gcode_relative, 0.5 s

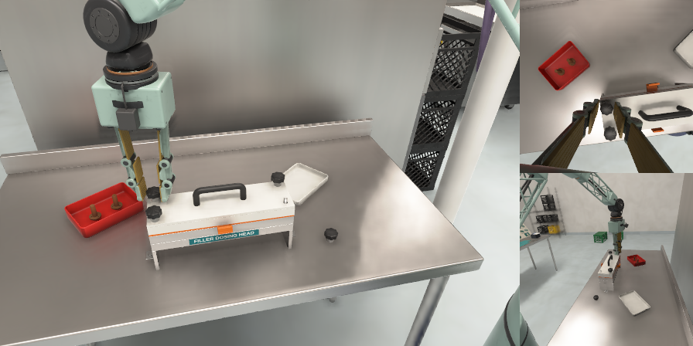R 740 -448 1013, 0 0 -100, -96 29 0, 38. Base. Camera 674 234 1505, -19 -80 -57, -97 23 1

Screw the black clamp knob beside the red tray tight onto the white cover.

G91 G1 X0.1 Y0.0 Z-0.3 A0.0 B0.0 C44.4 S37.9
